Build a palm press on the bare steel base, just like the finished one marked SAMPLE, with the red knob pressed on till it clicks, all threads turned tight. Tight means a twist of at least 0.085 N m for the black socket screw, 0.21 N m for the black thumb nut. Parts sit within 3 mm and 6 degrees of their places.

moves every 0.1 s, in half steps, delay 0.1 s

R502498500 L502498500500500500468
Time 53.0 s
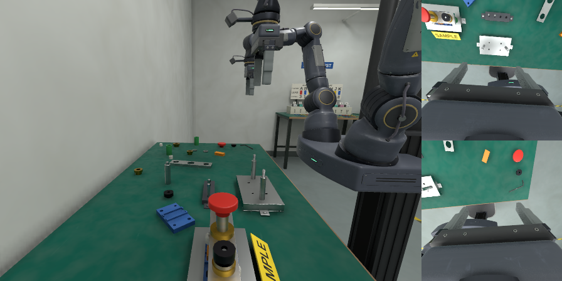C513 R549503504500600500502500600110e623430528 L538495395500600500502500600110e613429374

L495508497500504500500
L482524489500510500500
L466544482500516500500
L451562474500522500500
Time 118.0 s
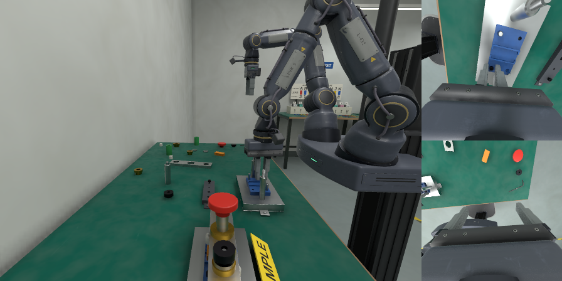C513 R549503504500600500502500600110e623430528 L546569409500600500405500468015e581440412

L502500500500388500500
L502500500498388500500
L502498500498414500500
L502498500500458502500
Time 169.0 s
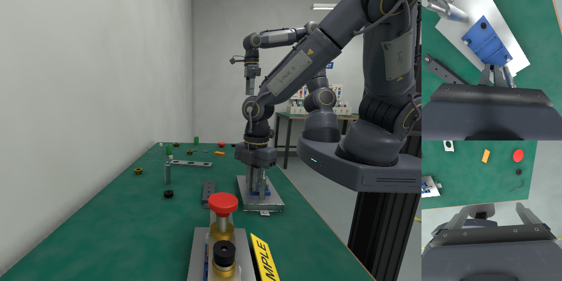C513 R549503504500600500502500600110e623430528 L536569391500600500572500430008e580455357

L502500502500546500500
L502500502500586500500
L502500500500566500500e502518477
L502500500500526500500
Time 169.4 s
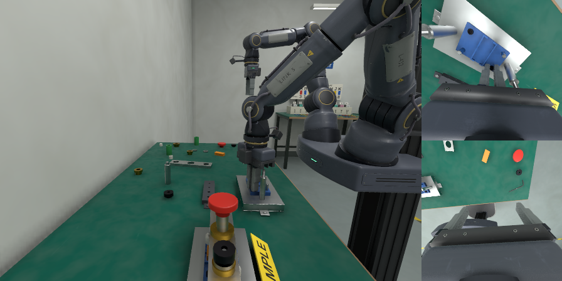C513 R549503504500600500503500600110e623430528 L536569391500600500539500408009e580457354

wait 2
R502498500500500500460 L502500500500500500510
R502500500500500500460 L502500500500500500506
R502500500500500500460
hold
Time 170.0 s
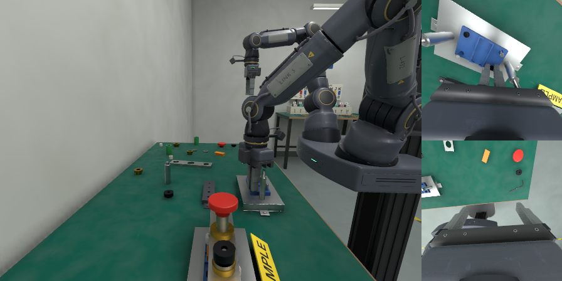C513 R549503504500600500502500600106e622430528 L536569391500600500537500407010e580457353

R502498502500500500460
R502498502500500500460
R502498502500500500472
hold
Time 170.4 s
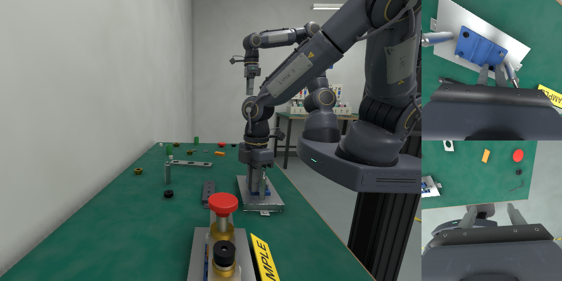C513 R549503504500600500502500600070e622430528 L536569391500600500537500407015e580457353

hold
R502500500
hold
L502498500
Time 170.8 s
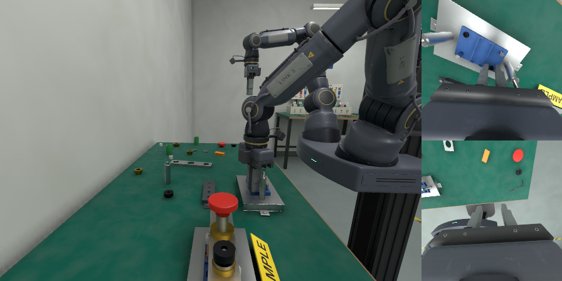C513 R549503504501600500502500600042e622430528 L536569391500600500537500407015e580457353

R500510502500502500500 L502486500
R495532505500508500500 L502466500
R490560510500514500500 L502446502
R484586513500520502500 L502434502
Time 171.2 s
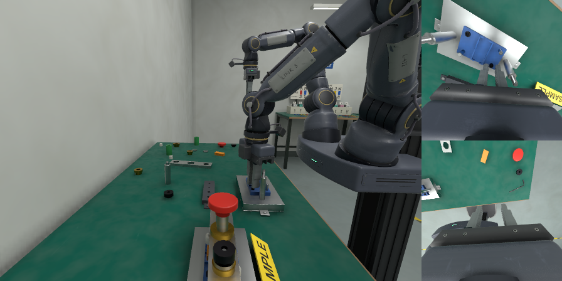C513 R548508505501600500506500600042e621430528 L536564391500600500537500407015e582456353

R480600514500524502500 L502432500500498500500
R478606516500524500500 L501428496500496500500
R478604516500524500500 L506436489500488500500
R478604516500524502500 L514452477500474500500
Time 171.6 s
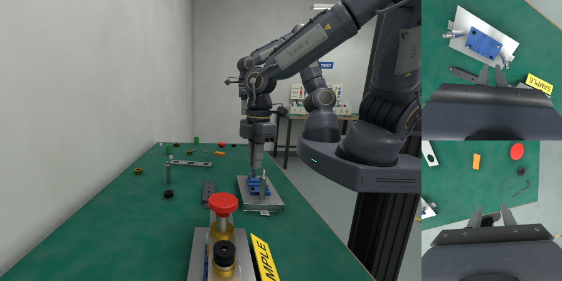C513 R543532508501600500525499597042e607433528 L536548390500600500541500409015e592447355

R478604514500526502500 L519470468500464500500
R478606514500526502500 L520480464500460500500
R478604514500524502500 L520486466500462500500
R478602516498524502500 L520488466500462500500
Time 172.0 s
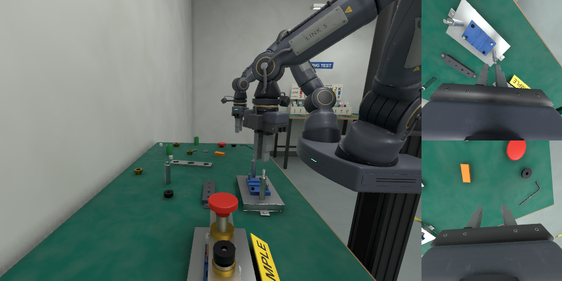C513 R538552511501600500541499591042e595438528 L539544384499600500561500421015e599443356

R484590513498520502500 L520486466500462500500
R491570508500512502500 L520486466500460500500
R496540503 L520486464500460500500
R500516500 L520486464500462500500
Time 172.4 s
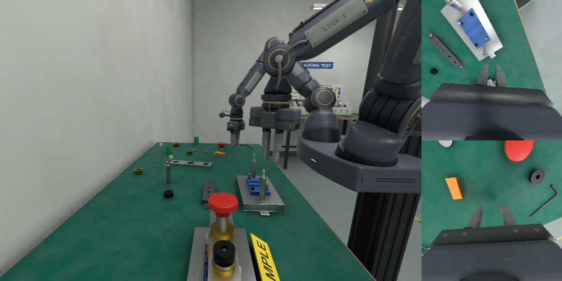C513 R535570513500600500551500586042e581447527 L543541376499600500582500442015e606439357

R500502502500500500500 L520488466500462498500
L520488466500462498500
L518486466500462500500
R502498500 L520486466500462500500
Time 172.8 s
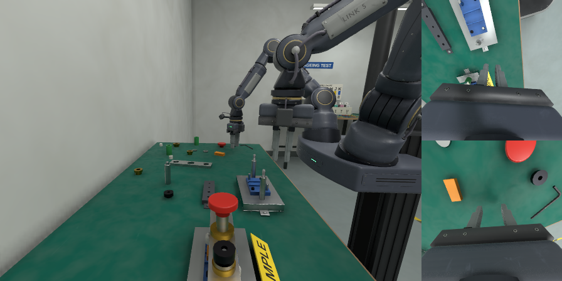C513 R535571513500600500551500586042e579449527 L547538369500600500595500467015e611437359

L520486466500462500500
L520486464500462500500
L518486466500462500500
L518486466500462500500
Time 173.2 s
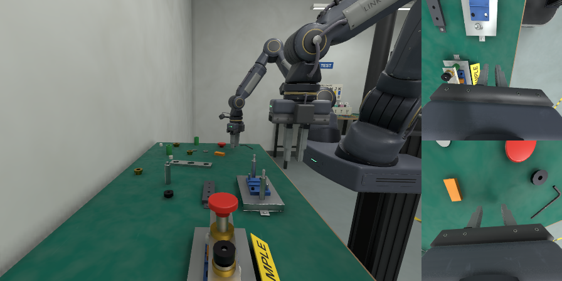C513 R535571513500600500551500586042e579448527 L551536361500600500600500496015e616434361

L520486466500462500500
L520486466500462500500
L520486466500462500500
L520486466500462500500
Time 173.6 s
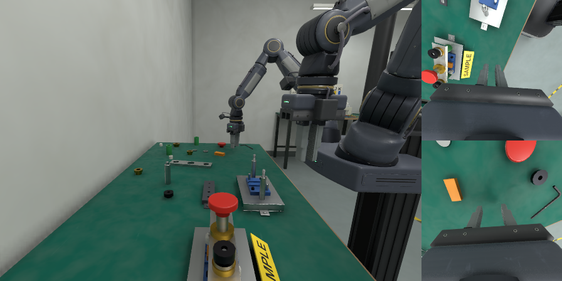C513 R535570513500600500551500586042e579448527 L555533354500600500597500524015e620433363

L520486466500462500500
L520486466500460500500
L520486466500462500500
L520484464500462500500
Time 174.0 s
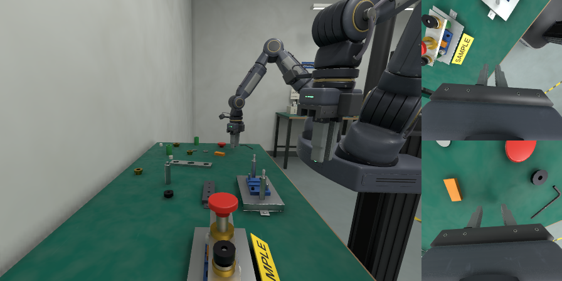C513 R535571513500600500551500586042e579448527 L559530345500600500584500554015e624431365

L520484466500462500500
L520486466500460500500
L518486466500462500500
L518486466500462498500
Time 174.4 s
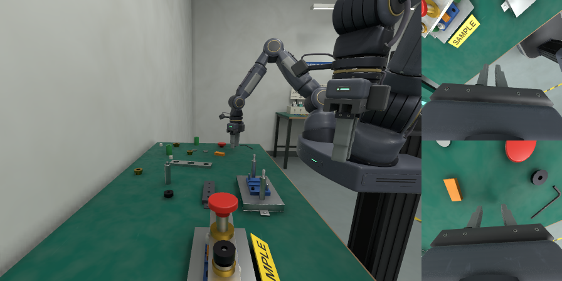C513 R535570513500600500551500586042e579449527 L562527339500600501568500573015e625431366

L520486466500462498500
L520486466498462500500
L517494471498468500500
L513510481500478500500
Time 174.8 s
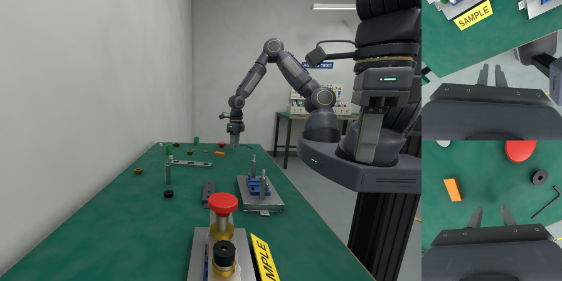C513 R535570513500600500551500586042e579449527 L566525331500600500545500589015e626430367

L508516488500486500500
L505508495
hold
hold
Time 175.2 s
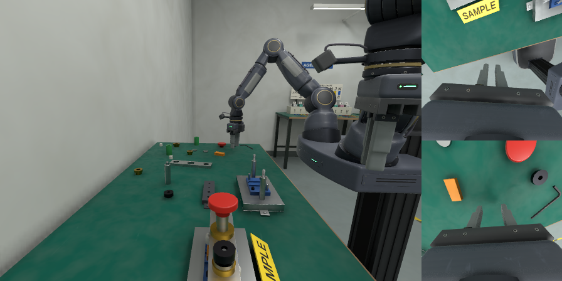C513 R535570513500600500551500586042e579449527 L567527329500600500537500593015e625431366

hold
hold
R502498502
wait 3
B504502500
R502498500 B515509502
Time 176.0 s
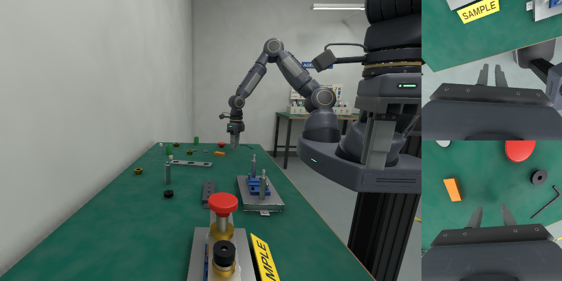C513 R535570513500600500551500586042e579448527 L567527329500600500537500593015e625431366

B528517503
B537522504
B538522504
B533519504
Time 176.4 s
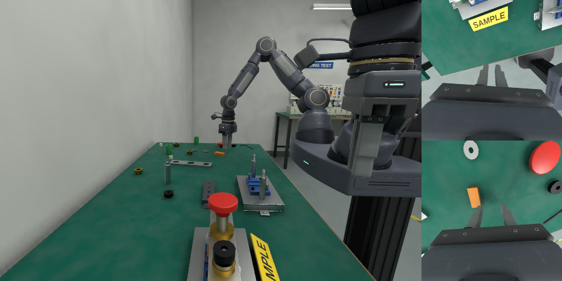C513 R522570505500600500551500586042e569448521 L556527321500600500536500593015e616431360

B520512502
hold
hold
hold
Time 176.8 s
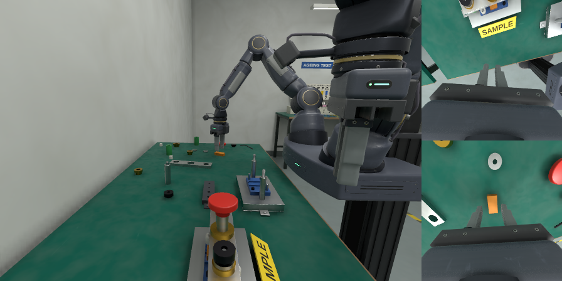C513 R515570501500600500550500587042e559448515 L550526317500600500536500593015e608431355

hold
hold
hold
hold
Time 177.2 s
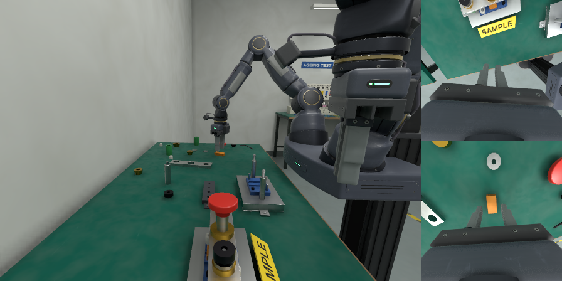C513 R515570501500600500550500587042e559448515 L549527317500600500536500593015e607431355

R502512502
R502524500
R502528502
R500524502
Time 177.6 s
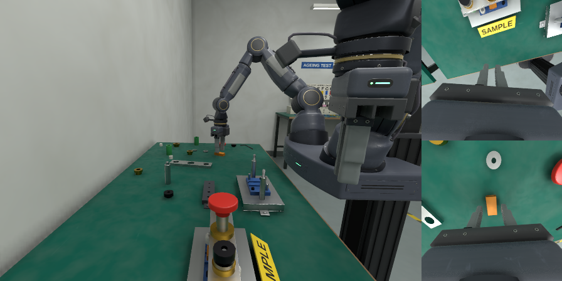C513 R515574501500600500550500587042e557450515 L549527317500600500536500593015e607431355

R502514502
hold
hold
hold
R500498500500500500460
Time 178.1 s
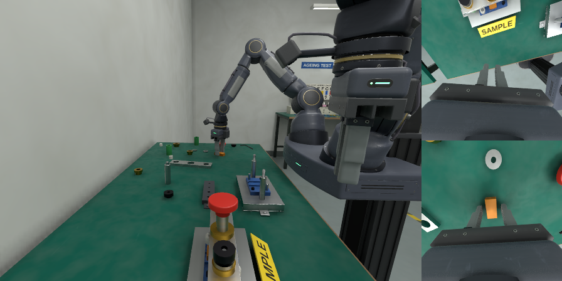C513 R515576501500600500550500587042e555452514 L550527317500600500536500593015e607431355

R500498500500500500460
R502500500500500500460
hold
hold
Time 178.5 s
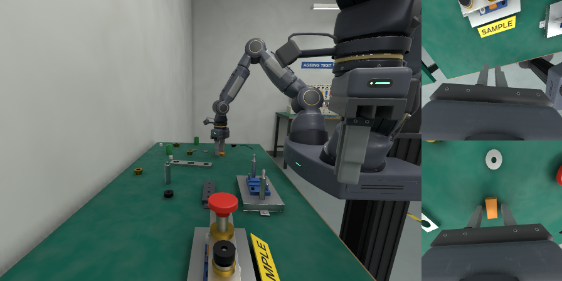C513 R515576501500600500550500586040e555452514 L550527317500600500536500593015e607431355

R502498502500500500467
hold
hold
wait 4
R502476498
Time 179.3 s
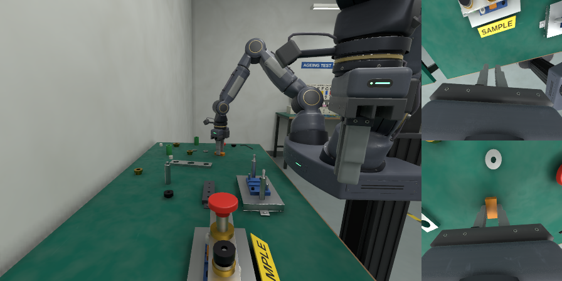C513 R515576501500600500550500586023e555452514 L550527317500600500536500593015e607431355

R504454489498498500500
R513446459498494500500
R522452429500490500500
R527456410502486500500
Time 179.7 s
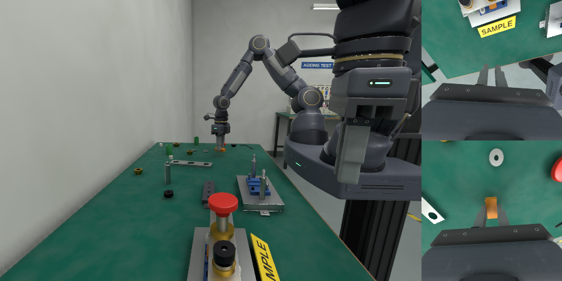C513 R516569497500600499549501587023e560447513 L550527317500600500536500593015e607431355

R528462404500484500500
R529464399498484500500
R529464399498486500500
R529464401500486500500
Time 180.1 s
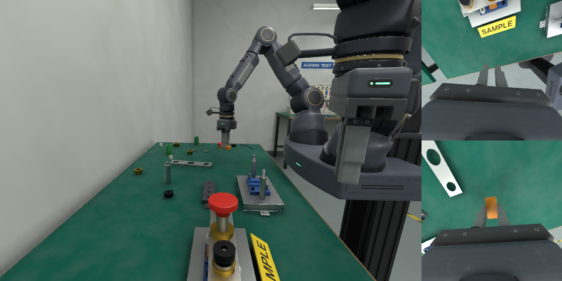C513 R521560477500600500539500592023e563441504 L550527317500600500536500593015e607431355

R529464399500484500500
R529464399500484500500e504494463
R530464403500486500500
R528464404500486500500
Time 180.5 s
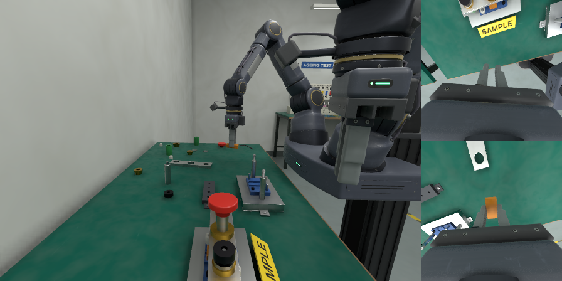C513 R528552452500600500527500596023e565438493 L550527317500600500536500593015e607431355

R527466402498484500500
R529466399498484498500
R529468401500486500500
R531478399500486500500
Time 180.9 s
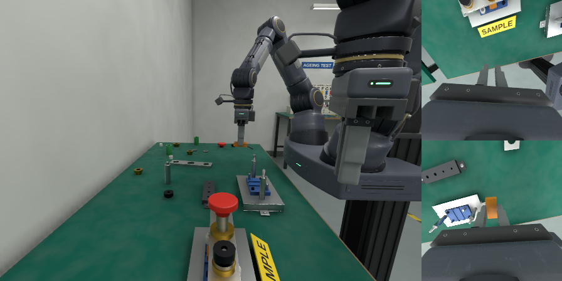C513 R533545431500600500516500599023e566438483 L550527317500600500536500593015e607431355

R530494395498484500500
R528520404498484500500
R524544419500486500500
R521568433500490500500
